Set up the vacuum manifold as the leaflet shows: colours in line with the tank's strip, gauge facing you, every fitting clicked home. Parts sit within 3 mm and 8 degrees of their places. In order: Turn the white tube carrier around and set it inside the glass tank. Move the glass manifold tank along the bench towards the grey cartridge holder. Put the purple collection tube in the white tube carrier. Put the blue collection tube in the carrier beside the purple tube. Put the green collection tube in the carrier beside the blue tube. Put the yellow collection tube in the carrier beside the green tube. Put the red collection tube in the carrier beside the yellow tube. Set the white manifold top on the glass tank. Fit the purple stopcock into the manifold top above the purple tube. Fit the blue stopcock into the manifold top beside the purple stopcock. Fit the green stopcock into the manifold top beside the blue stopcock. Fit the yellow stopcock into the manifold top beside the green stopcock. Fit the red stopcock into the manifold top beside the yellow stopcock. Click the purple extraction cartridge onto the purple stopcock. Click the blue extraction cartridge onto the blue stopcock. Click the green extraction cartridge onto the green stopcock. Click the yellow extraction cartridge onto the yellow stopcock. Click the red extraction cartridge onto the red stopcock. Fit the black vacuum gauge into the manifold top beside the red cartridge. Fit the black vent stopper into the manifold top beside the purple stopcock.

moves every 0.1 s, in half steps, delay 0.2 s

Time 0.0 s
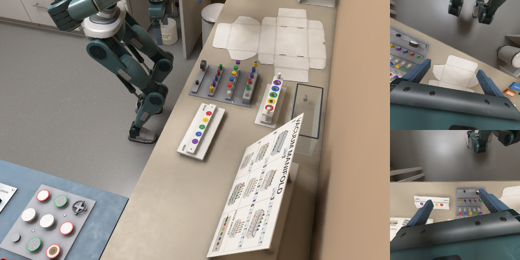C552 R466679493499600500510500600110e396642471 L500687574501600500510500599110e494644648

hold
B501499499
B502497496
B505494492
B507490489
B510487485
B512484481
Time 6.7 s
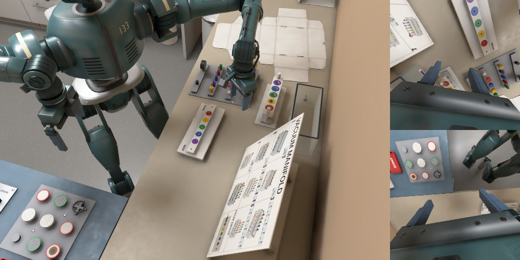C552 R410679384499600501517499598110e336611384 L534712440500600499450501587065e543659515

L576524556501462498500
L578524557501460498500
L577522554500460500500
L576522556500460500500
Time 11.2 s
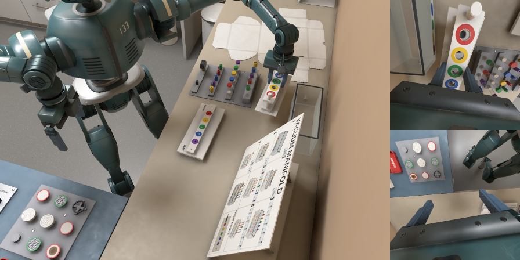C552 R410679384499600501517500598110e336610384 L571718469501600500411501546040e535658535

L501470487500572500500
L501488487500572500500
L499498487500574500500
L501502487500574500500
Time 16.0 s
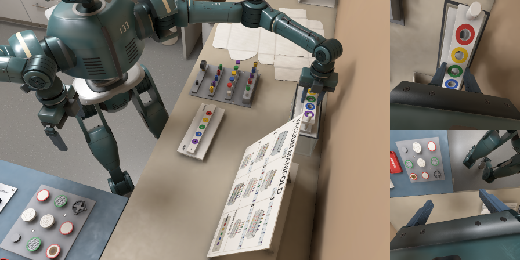C552 R410679384499600501517500598110e336610384 L594714439500600500595500470040e546662496

L498554499
L498558499
L500558500
L500552500
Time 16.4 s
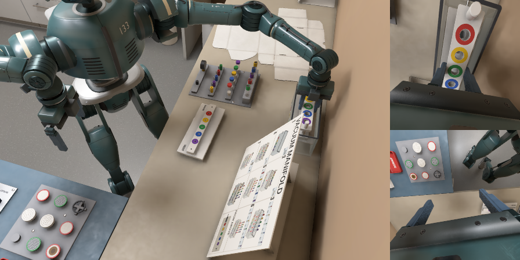C552 R410679384499600501517500598110e336610384 L594724439500600500595500470040e545665496

L499544502
L499532502
L500522500
hold
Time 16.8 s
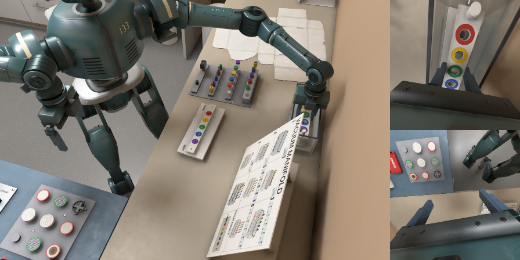C552 R410679384499600501517500598110e336610384 L594736439500600500595500470040e545670495

hold
L500500500
hold
L499500502500500500510
L499500502500500500508
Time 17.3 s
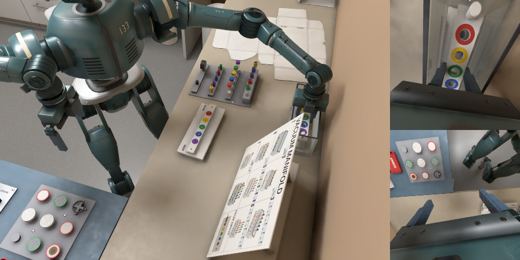C552 R410679384499600501517500598110e336610384 L594738439500600500595500470040e545671494

hold
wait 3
L500494500
L500478500
L501458498
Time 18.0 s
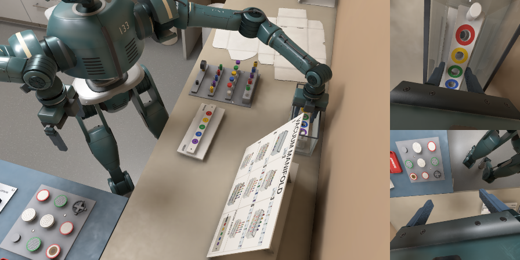C552 R410679384499600501517500598110e336610384 L594738439500600500595500470048e545671495

L501442498
L500434500e503472508
L500440500e501474507
L500452500500500500540e501482503
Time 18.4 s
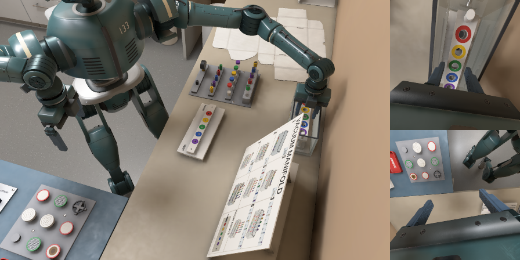C552 R410679384499600501517500598110e336610384 L594730439500600500595500470048e545668496

L500474500500500500540e503490499
L500492500500500500540
L500500500500500500540
L500500500500500500540
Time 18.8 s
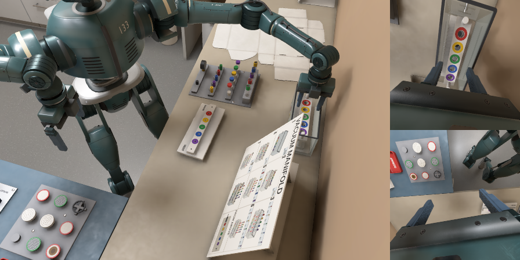C552 R410679384499600501517499598110e336610384 L594720439500600500595500470061e546664497

hold
hold
hold
hold
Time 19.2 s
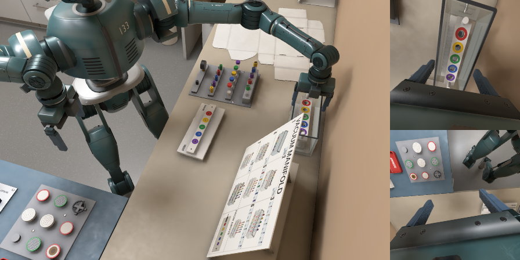C552 R410679384499600501517500598110e336610384 L594719439500600500595500470097e546664497

hold
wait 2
L500514500
L500530500
L500544500
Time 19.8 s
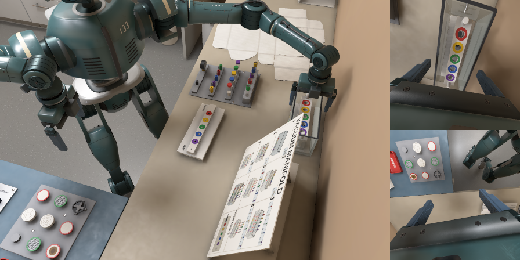C552 R410679384499600501517500598110e336610384 L594720439500600500595500470110e546664497

L500550500
L501544498
L500532500
L500516500
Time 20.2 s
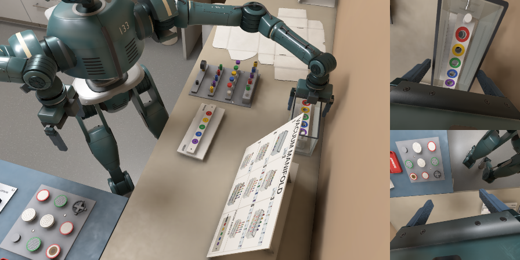C552 R410679384499600501517500598110e336610384 L594728439500600500595500470110e545667496

hold
hold
L500500500500500500460
L500500500500500500460
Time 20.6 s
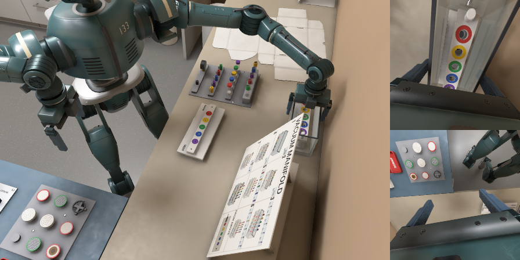C552 R410679384499600501517500598110e336610384 L594732439500600500595500470110e545669495

L500500500500500500460
L500500500500500500460
L500500500500500500490
L500500500500500500490
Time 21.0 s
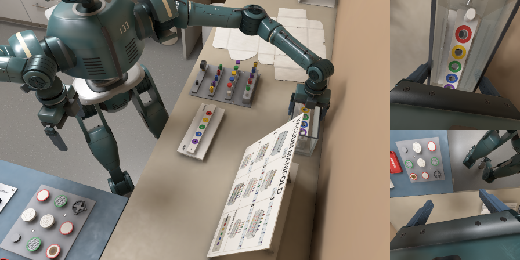C552 R410679384499600501517500598110e336610384 L594732439500600500595500470098e545669495

L500500500500500500490
hold
hold
hold
hold
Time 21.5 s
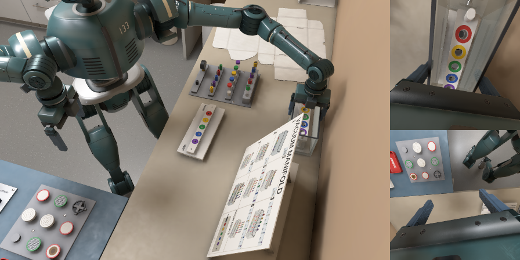C552 R410679384499600501517500598110e336610384 L594732439500600500595500470098e545669495

hold
L500478500
L500454500
L501416498500500500500
L498386495
L497368497
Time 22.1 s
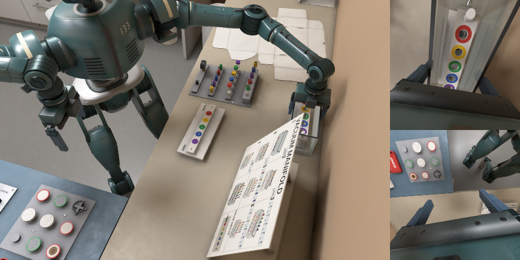C552 R411679384499600501517499598110e336611384 L594731439499600501595501470098e545668496

L498376499e503458499
L501402498e500464496
L499436497e498478495
L499462497e500490496
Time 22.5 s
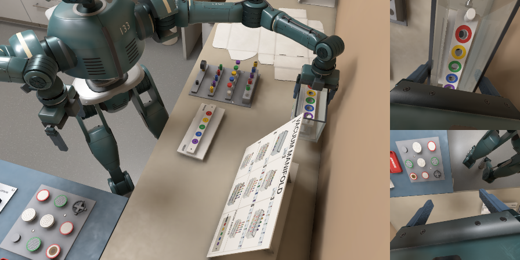C552 R410679384499600501517500598110e336611384 L594708439499600500595501470098e546661496

Le498496499
hold
hold
hold
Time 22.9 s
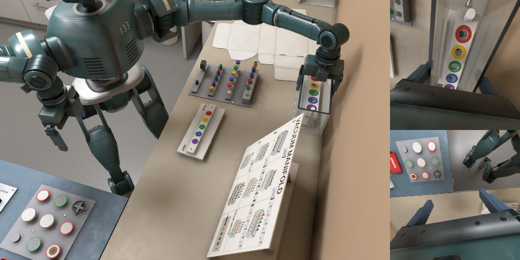C552 R410679384499600501517500598110e336610384 L594701439500600500595500470098e546658495

hold
L496484500
hold
L496484500
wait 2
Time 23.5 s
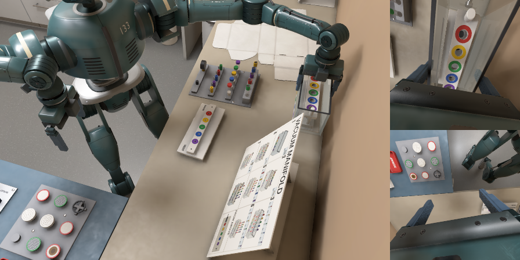C552 R410679384499600501517500598110e336610384 L594700439499600500595500470098e546658495

hold
B498496508
B494488522
B491480538
B488474549
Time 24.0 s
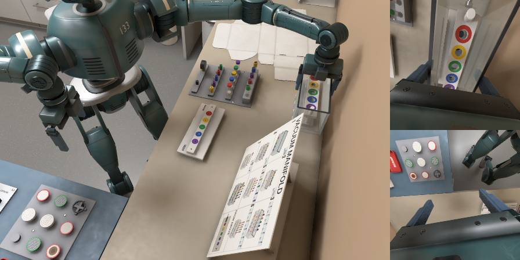C552 R411679384499600501516499599110e336610383 L594701441499600500596500471098e545658496

B486469557
B485467561
B486468560
B488472554
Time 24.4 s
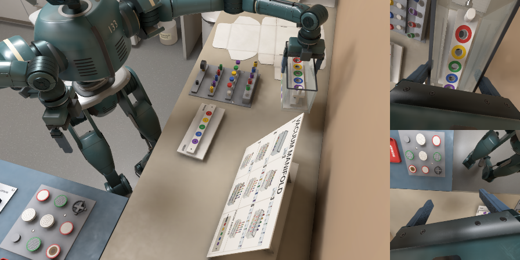C552 R412679382499600500501500600110e338610372 L584700467500600500599500486098e530658512

B490477543
B493485529
B496493514
hold
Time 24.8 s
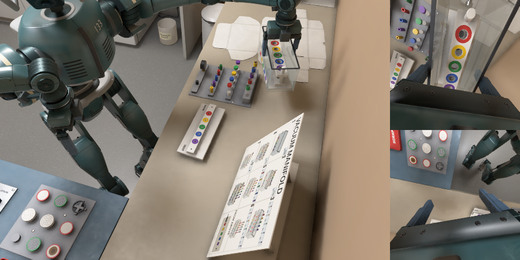C552 R413679381499600500486500599110e343610359 L571700490500600500600500501098e509658528

hold
hold
hold
hold
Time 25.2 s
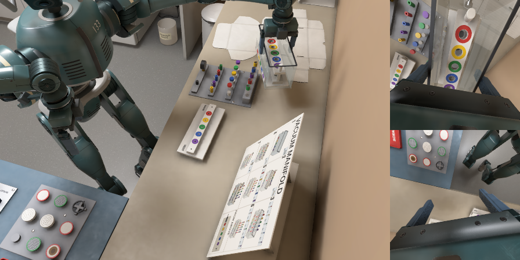C552 R413679381499600500485500599110e343610357 L570700492500600500600500502098e506658530

hold
L496496485500506500500
L493504466500514500500
L492518439500522500500
L492526426501528498500
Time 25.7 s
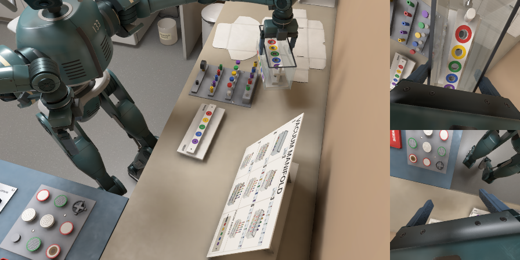C552 R413679381499600500485500599110e343610357 L569702490499600500600501499098e506658529

L490538419501530498500
L492546426500528500500
L491556441500522500500
L494558460500516500500
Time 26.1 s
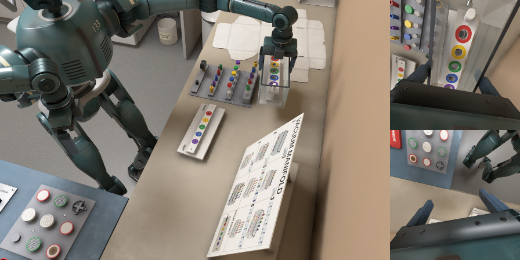C552 R413679381499600500485500599110e343610357 L568711474500600500598500479098e508662521

L496548479501510498500
L497530492
L496508498
hold
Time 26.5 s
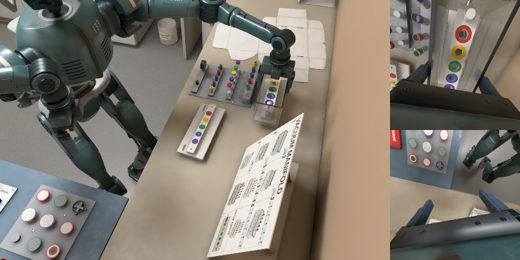C552 R413679381499600500485499599110e343610357 L568725467500600500595500468098e509668514

hold
hold
hold
hold
L499486502
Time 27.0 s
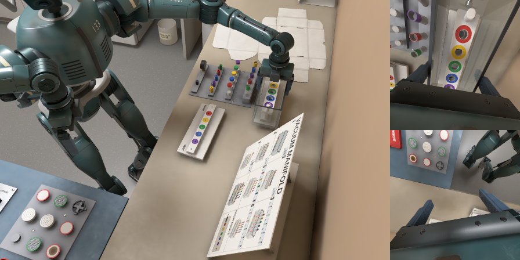C552 R413679381499600500485499599110e343610357 L567727466500600500595500468098e509669514

L501486503500500500500
hold
L498486499
hold
hold
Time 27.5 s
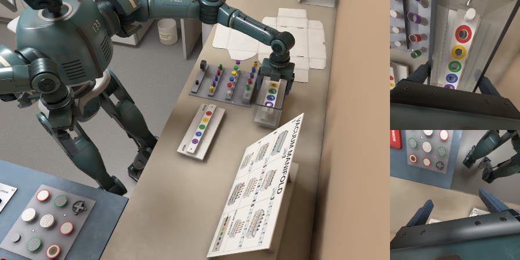C552 R413679381499600500485499599110e343610357 L568726467500600500595500468098e509669514

L497504501
L497520501
L497522501e503506493
L500508500e502500495
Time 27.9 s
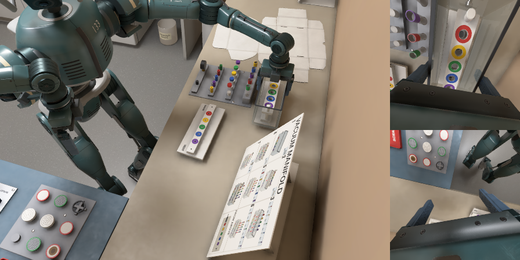C552 R413679381499600500485499599110e343610357 L568729467500600500595500468098e509669514

L498500499e502502496
L497502501e501502498
Le501502498
hold
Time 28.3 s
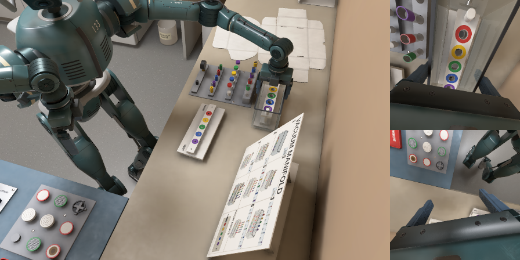C552 R413679381499600500485500599110e343610357 L568732467500600500595500468098e508671513

hold
hold
L498494499
L498498499500500500512
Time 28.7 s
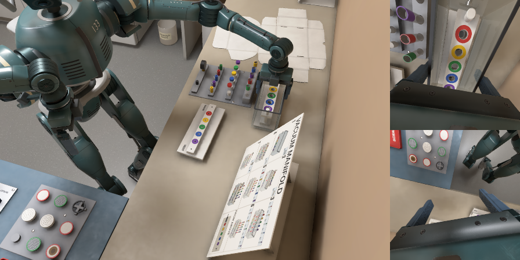C552 R413679381499600500485500599110e343610357 L568732467500600500595500468098e508671513

hold
L497498501
hold
hold
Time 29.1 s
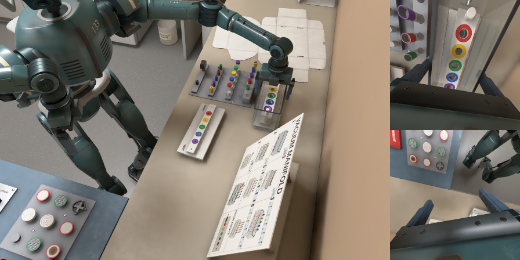C552 R413679381499600500485500599110e343610357 L567732466500600499595500468110e508671513

L499500502
L499496502
L500480500
L502460501
L500446500
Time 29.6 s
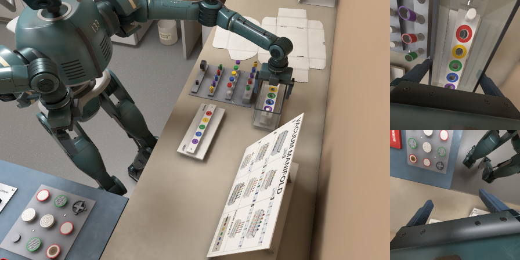C552 R413679381499600500485500599110e343610357 L567732467500600500595500468110e508671513

L498442504
L487452518
L476468538500500500460e492484556
L461492562500500500460e485490581
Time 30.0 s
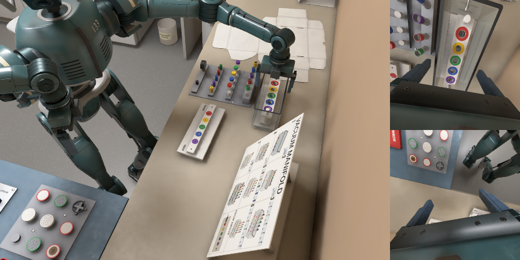C552 R413679381499600500485500599110e343610357 L567722467500600500595500468110e509667515

L451512579499500502460e474498596
L446526585501500503460e465500598
L451528581499500502460
L458524564499500502460
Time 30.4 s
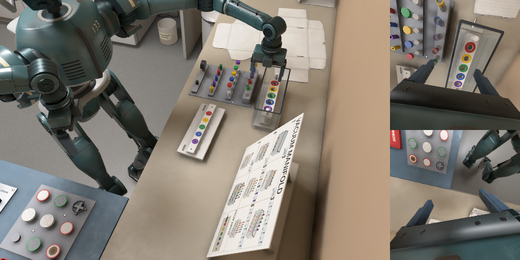C552 R413679381499600500485499599110e343611357 L560719479501600500595499468090e505665531

L471514544500500500460
L487506520500500500465
L497504507
hold
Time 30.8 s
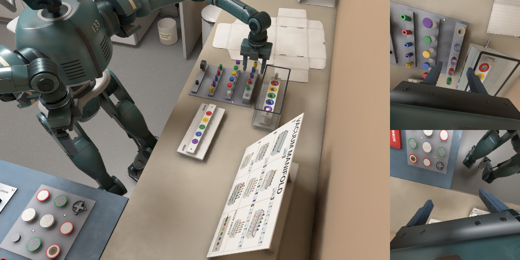C552 R413679381499600500485500599110e343610357 L551723492501600500595499468054e498664546

L500500500
hold
hold
L503502499
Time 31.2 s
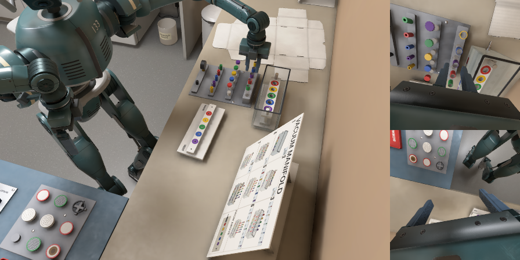C552 R413679381499600500485500599110e343610357 L551724493500600500595499468028e497664547

hold
hold
hold
L501520498
L501538498502500501500
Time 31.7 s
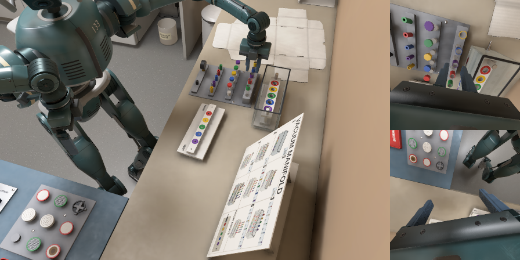C552 R413679381499600500485500599110e343610357 L551724493500600500595499468028e498664546

L502542501
L502532501
L500518500
L500506500
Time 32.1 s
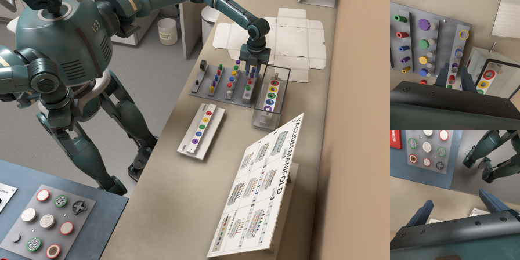C552 R413679381499600500485500599110e343610357 L551731493500600500595500468028e498666545

hold
L500500500500500500483
hold
hold
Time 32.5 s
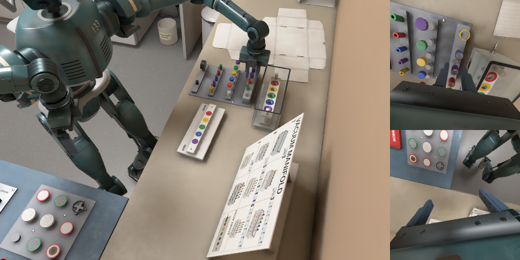C552 R413679381499600500485500599110e343610357 L551733493500600500595500468028e498667545

hold
hold
hold
L500480500
L500458500
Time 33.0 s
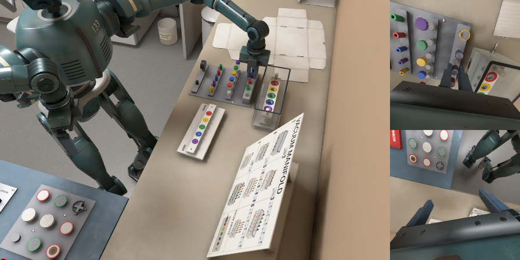C552 R413679381499600500485500599110e343610357 L551733493500600500595500468015e498667545

L501438498
L502428496
L505414489
L507406475
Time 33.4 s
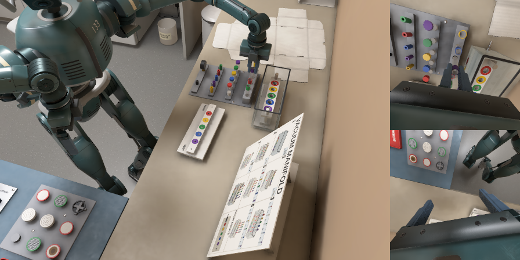C552 R413679381499600500485500599110e343610357 L551723493500600500595500468015e498665546

L511412450e527478455
L517426429
L522452411
L525480400
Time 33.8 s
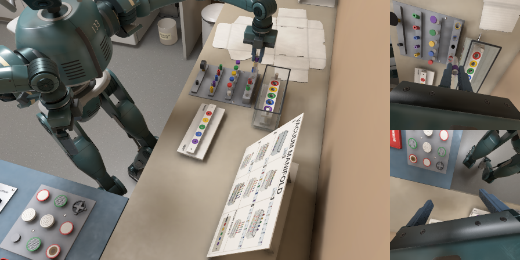C552 R413679381499600500485500599110e343610357 L553704486500600500595500468015e501661541

L527502396
L526518398
L522536407499500497500
L518554420
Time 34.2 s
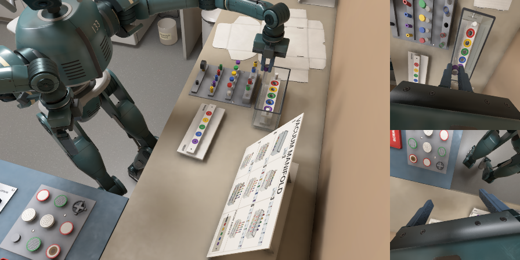C552 R413679381499600500485500599110e343610357 L559701465499600500595501468015e508660521

L513556451
L505548478
L502528495
hold
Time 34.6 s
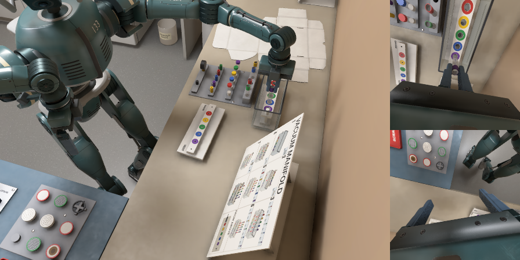C552 R413679381499600500485500599110e343610357 L562711450500600500595500468015e510663504

hold
hold
L499514502
L497528501
L498538499
